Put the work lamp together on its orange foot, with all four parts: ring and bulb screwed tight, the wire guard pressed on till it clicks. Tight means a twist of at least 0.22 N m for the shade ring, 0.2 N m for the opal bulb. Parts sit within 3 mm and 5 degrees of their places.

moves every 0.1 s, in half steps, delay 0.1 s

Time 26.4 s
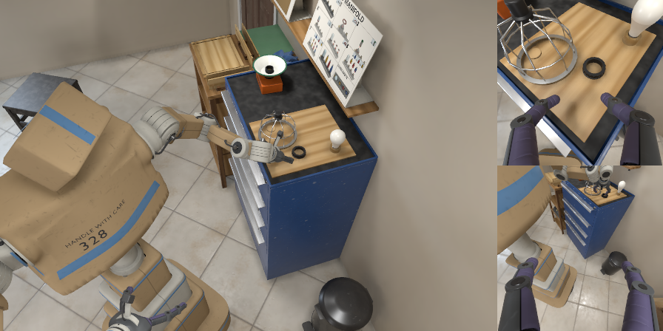C553 R433741331524564573596496471126t500426646i500574647e365710263 L524790486530577557588501453064t500541646i500460647e453757489

L555518529497472499500e562494463
L544524530497480499500e548492471
L529526532499486498500e528498477
L515526526e513502483
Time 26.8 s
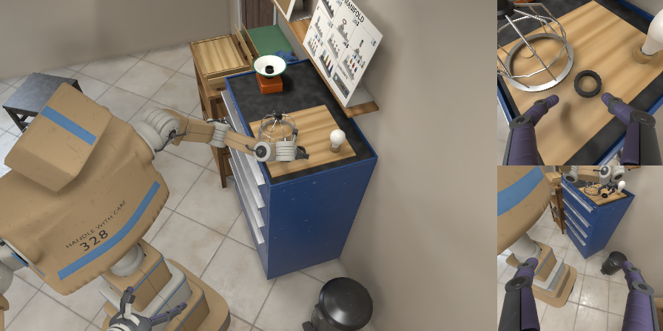C553 R433741331524564573596496472126t500426646i500574647e365710263 L535796492518578560595500470067t500542646i500459647e462756483

L506524522
L502514515
L499508510
L498504505
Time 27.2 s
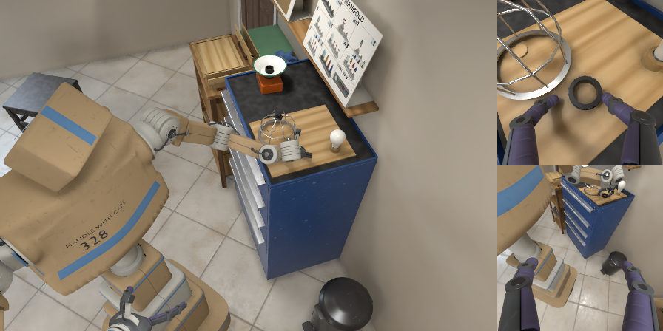C553 R432741331524564573596496472126t500426646i500574647e365710263 L536801497518578560596500472067t500542646i500459647e462757481

hold
hold
Lt500494500i500506500
Lt500498500i500504500
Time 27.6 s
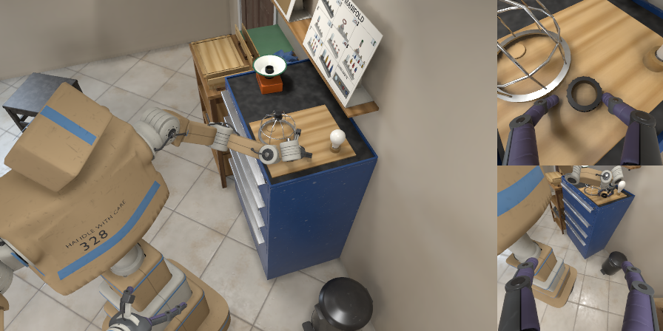C553 R433741331524564573596496472126t500426646i500574647e365710263 L537801497518578560596500472065t500541646i500459647e462757481

Lt500489499i500516498
Lt500480496i500529493
Lt500472492i500538487
Lt500478493i500529490
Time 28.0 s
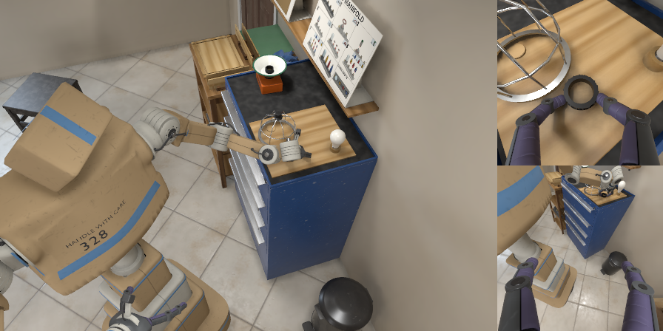C553 R433741331524564573596496472126t500426646i500574647e365710263 L537801497518578560596500472043t500531645i500472645e462757481

L497492499t500482496i500522494
L498480497t500492499i500510498
L500466496t500516506i500477508
L500456496
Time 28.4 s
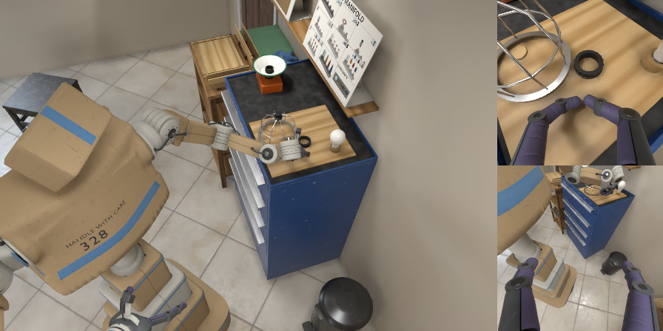C553 R433741331524564573596496472126t500426646i500574647e365710263 L537798496518578560596500471012t500517643i500489642e463756482

L498466497
hold
hold
L505490493497514502500t500502500i500498500
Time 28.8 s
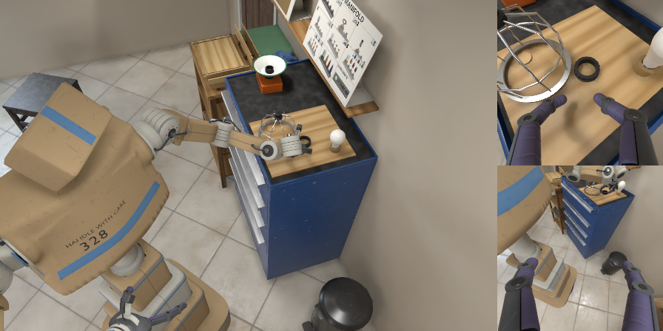C553 R432741331524564573596496472126t500426646i500574647e365710263 L537794496518578560596500472042t500529646i500471646e464755483

L512486489490530503500t500513500i500487500
L513484490487542505500
L513482495486550508500
L511482503487552510500
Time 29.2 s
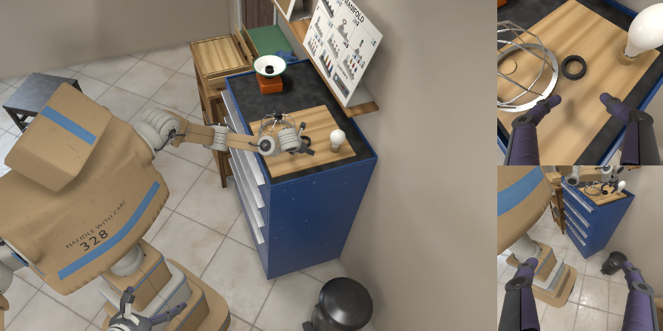C553 R432741331524564573596496472126t500426646i500574647e365710263 L541792494530584546584500445065t500541646i500460647e459761479

L508484507489554509500
L509486511490554510500
L506488515492554514500
L505488518493554513500
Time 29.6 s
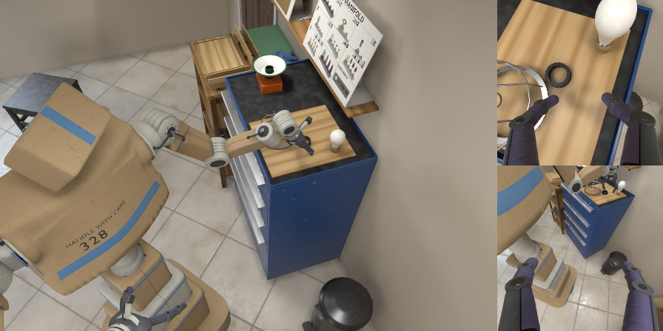C553 R433741331524564573596496472126t500426646i500574647e365710263 L543790496537590524556500417067t500542646i500459646e462765466

L505486520494556515500
L504486523495552516500
L503486530496554518500
L502486536498552517500
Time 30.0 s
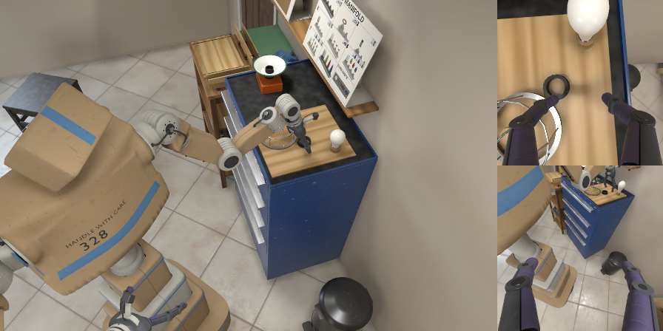C553 R433741331524564573596496472126t500426646i500574647e365710263 L545788501530595504512500401067t500542646i500459646e472758465

L502484540500552516500
L500486544501546513500
L498486545501538511500
L498488538502526508500
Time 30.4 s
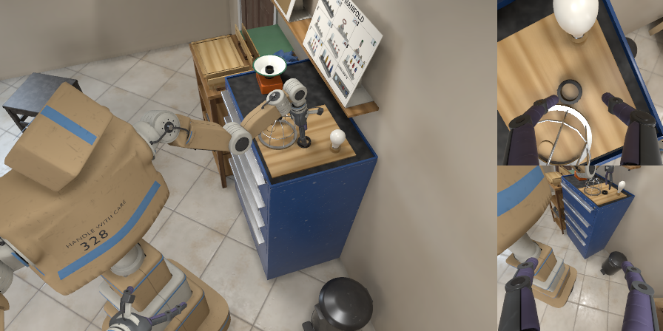C553 R433741331524564573596496472126t500426646i500574647e365710263 L545786510521598495481499402067t500542646i500458646e479746474

L498490529502514503500
L496492514501506502500
L496494505
hold
